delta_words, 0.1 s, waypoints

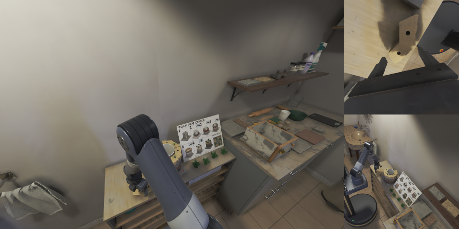R -196 764 343, 0 100 1, 90 0 -43, 88. Base. Camera 829, 0 54 84, 100 0 0

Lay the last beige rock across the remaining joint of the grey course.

R down 15 B500500500
